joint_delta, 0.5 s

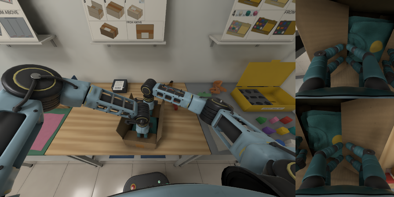R joints 60 21 -72 81 65 -92 71, 487 -72 81, -7 2 -100, 96 -28 -7, 4, tips 19 -11 131, 19 10 131, -19 10 131, -19 -11 132. L joints 102 3 -126 102 -88 53 80, 368 -24 76, 5 -1 -100, 96 -28 5, 4, tips 19 11 132, 19 -10 131, -19 -10 131, -19 10 131. Torso joints 766. Base. Head -9 49. Camera 131 -12 644, 65 -10 -75, -15 -99 0

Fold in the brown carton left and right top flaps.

R513503510514511479501578t500463500i500552494m500553495r500463500 L510505508509507506499580t500538499i500446495m500446495r500538500 B500500500
